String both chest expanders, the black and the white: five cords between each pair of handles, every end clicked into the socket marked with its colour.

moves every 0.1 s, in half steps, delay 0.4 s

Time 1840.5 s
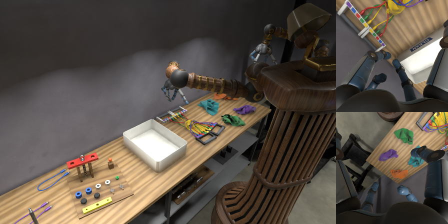C532 R694654694499600500430500572163t500352655i579501679m500535632r420500679e795606678 L517717649500600500577500436165t500650653i517500679m500466632r485500679e523625547

L499488510500544502500
L499486508500542500500e500500516
L499486508500542500500e500500516
L499486508500542500500e500500516
L499486508500542500500
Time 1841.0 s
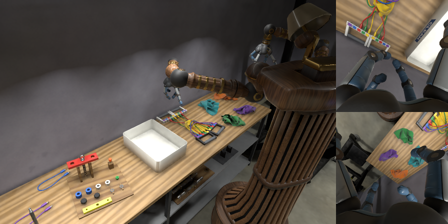C532 R694654694499600500430500572163t500352655i579501679m500535632r420500679e795606678 L516714652500600500545500411165t500650653i517500679m500466632r485500679e523626549

L499486508500542502500
L499486510500542502500
L499486510500542500500
L499486508500542500500e501500518
L499486508500542500500e501498520
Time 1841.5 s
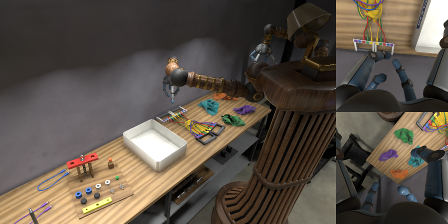C532 R694654694499600500430500572163t500352655i579501679m500535632r420500679e795606678 L515711655501600500504500400165t500650653i517500679m500466632r485500679e523626551

L499486508500542500500e501500520
L501486508500542502500
L501486508500540502500
R504498499 L501488506500532500500
L501492504500522500500
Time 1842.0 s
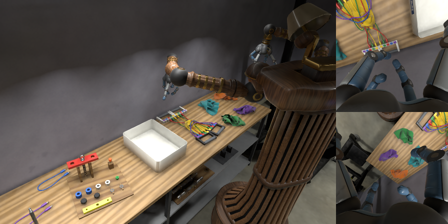C532 R694654694499600500430500572163t500352655i579501679m500535632r420500679e795606678 L514707658501600500463500407165t500650653i517500679m500466632r485500679e523626554

L500494502500512500500
hold
hold
L504498497
hold
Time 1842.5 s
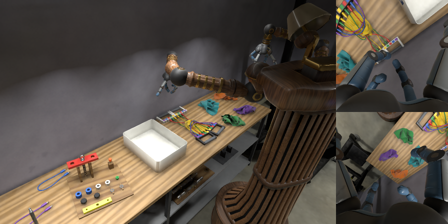C532 R694654694499600500430500572163t500352655i579501679m500535632r420500679e795606678 L514705660500600500434500425165t500650653i517500679m500466632r485500679e523627556

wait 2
B500501500
B498503500
B496507500
B494512500
B492516500
B490520500
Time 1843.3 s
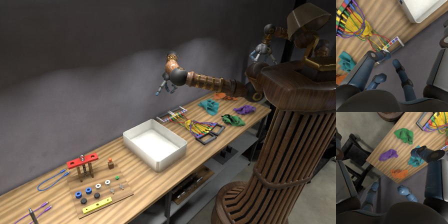C532 R694654694499600500430500572163t500352655i579501679m500535632r420500679e795606678 L514705660500600500433500425165t500650653i517500679m500466632r485500679e523627556

B488523500
B486527500
B485530500
B483534500
B481537500
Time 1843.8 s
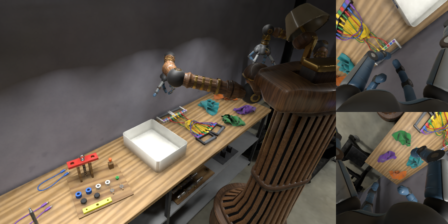C532 R688654688499600500430499572163t500352655i579501679m500535632r420500679e789606673 L508705655500600500433500425165t500650653i517500679m500466632r485500679e517627551

B480540500
B478543500
B476546500
B475549500
B474551500
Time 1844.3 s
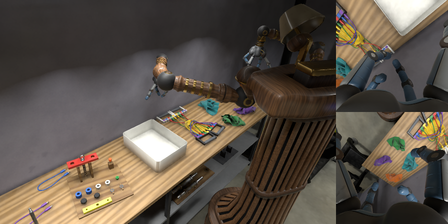C532 R674654675499600500430500572163t500352655i579501679m500535632r420500679e775606659 L494705642500600500433500425165t500650653i517500679m500466632r485500679e502627537

B473553500
B472556500
B471558500
B470559500
B469560501
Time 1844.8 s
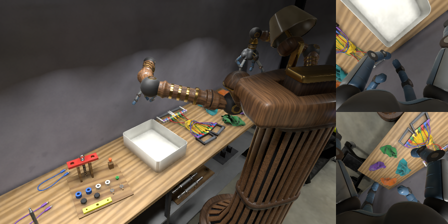C532 R652654655499600500430499572163t500352655i579501679m500535632r420500679e754606639 L472705621500600500433500425165t500650653i517500679m500466632r485500679e481627517

B468561501
B468562500
B468563500
B468564500
B467564500
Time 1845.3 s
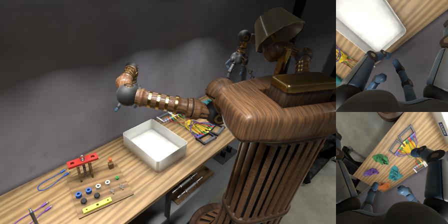C532 R625654630499600500430500572163t500352655i579501679m500535632r420500679e727606615 L445705597500600500434500425165t500650653i517500679m500466632r485500679e454627492

B467564500
B468563500
B468563500
B468562500
B469561500
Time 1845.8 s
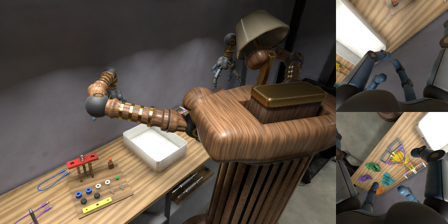C532 R597654603499600500430500572163t500352655i579501679m500535632r420500679e698606587 L416705569500600500434500425165t500650653i517500679m500466632r485500679e426627465

B470560500
B470558500
B471556500
B472554501
B474552500
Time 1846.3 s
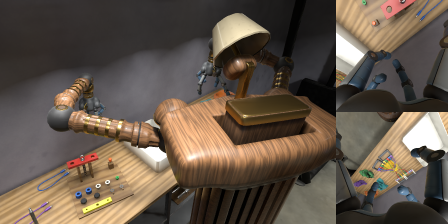C532 R565654573499600500430500572163t500352655i579501679m500535632r420500679e664606556 L385705540500600500434500425165t500650653i517500679m500466632r485500679e392627433

B475550500
B476548500
B477544500
B479541500
R506500497500500500500 B480539500
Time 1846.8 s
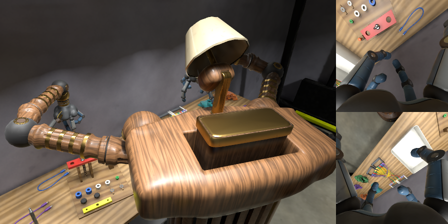C532 R543654552499600500430500572163t500352655i579501679m500535632r420500679e644606537 L363705518501600500434500425165t500650653i517500679m500466632r485500679e372627415

B482536500
B484532500
B486528500
B487524500
B489521500
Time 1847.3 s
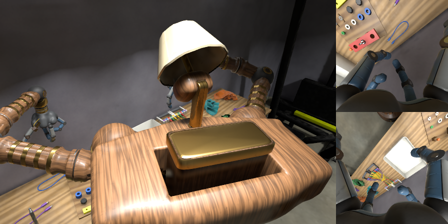C532 R523654533500600500430500572163t500352655i579501679m500535632r420500679e624606518 L343705500501600500434500425165t500650653i517500679m500466632r485500679e352627396

R506498499 B491517500
B493513500
B495509500
B498506500
hold
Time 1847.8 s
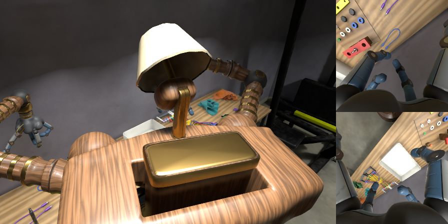C532 R510654522500600500430500572163t500352655i579501679m500535632r420500679e612606507 L330705488501600500434500425165t500650653i517500679m500466632r485500679e340627384

hold
hold
R503498495
hold
hold
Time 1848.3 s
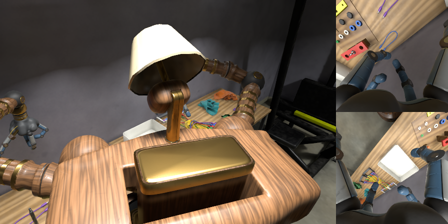C532 R507654518500600500430500572163t500352655i579501679m500535632r420500679e608606503 L326705485501600500434500425165t500650653i517500679m500466632r485500679e336627381

hold
hold
hold
hold
L504510497
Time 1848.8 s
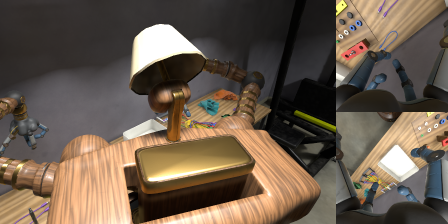C532 R507654518500600500430500572163t500352655i579501679m500535632r420500679e608606503 L327705485500600500434500425165t500650653i517500679m500466632r485500679e336627381

L504528499
L504554501
L504574501500502500500e498540510
L504588501e498546514
L506592501500502502500e498554516
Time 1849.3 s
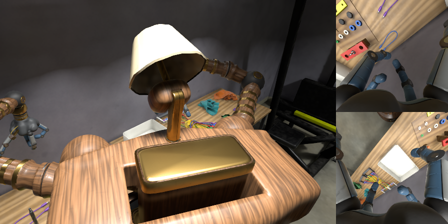C532 R507654518500600500430500572163t500352655i579501679m500535632r420500679e608606503 L327706485500600500434500425165t500650653i517500679m500466632r485500679e336628381

L508594503502502502500e500558514
L508594503502502502500e502556514
L506594501e503552520
L504590501500502502500
L506588501
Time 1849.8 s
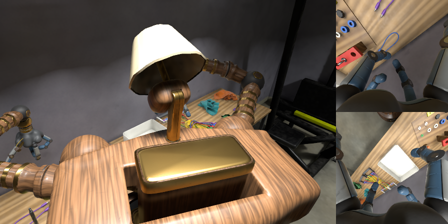C532 R507654518500600500430500572163t500352655i579501679m500535632r420500679e608606503 L327727486501600499433500426165t500650653i517500679m500466632r485500679e335639383

L506580501502502502500
L504560499e508538513
L504534499e506518511
L502514500
hold
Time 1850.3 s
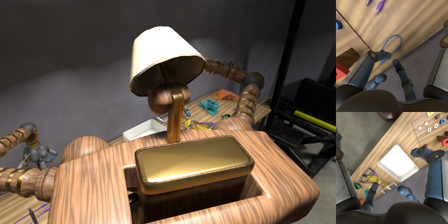C532 R507654518500600500430500572163t500352655i579501679m500535632r420500679e608607503 L328754487500600499431500427165t500650653i517500679m500466632r485500679e336654387

hold
hold
hold
hold
hold
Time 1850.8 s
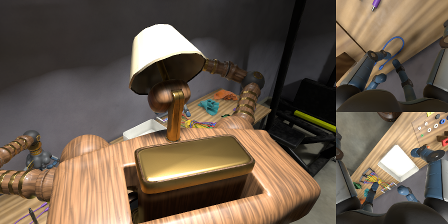C532 R507654518500600500430500572163t500352655i579501679m500535632r420500679e608606503 L329764487500600500431500428165t500650653i517500679m500466632r485500679e337659388

L501510496500502500500
L499526494
L495546493500502500500
L491558491500504500500
L492558489500504500500e508532513
L495546491500502502500
L497530490500502502500
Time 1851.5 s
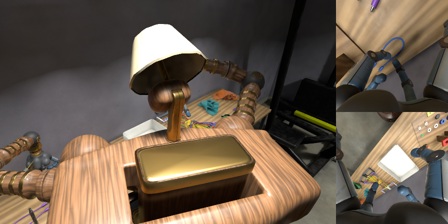C532 R507654518500600500430500572163t500352655i579501679m500535632r420500679e608606503 L328766487500600500430500428165t500650653i517500679m500466632r485500679e337661388

L492518487
L482506476
L473500466
L466498459500502500500
L466498459r499500500e498496474
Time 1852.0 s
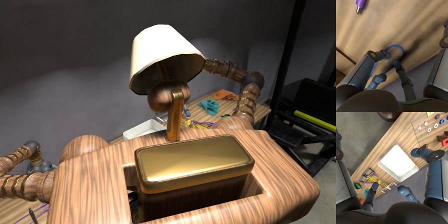C532 R507654518500600500430500572163t500352655i579501679m500535632r420500679e608606503 L326781484500600500428500431165t500650653i517500679m500466632r485500679e339669389

L468498458r498500500e498494474
L468498458500502500500e498496476
L466498459r499500500
L466496459
L468496458r501500500
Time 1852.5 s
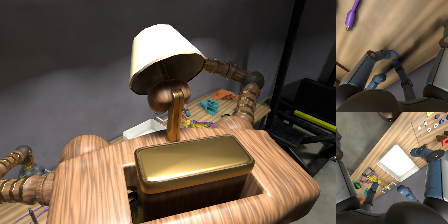C532 R507654518500600500430500572163t500352655i579501679m500535632r420500679e608606503 L317782474500600500427500431165t500650653i517500679m500466632r486500679e338669380

L468498460500502502500
L470496464
L478492471e499492490
L497482490
L516470512
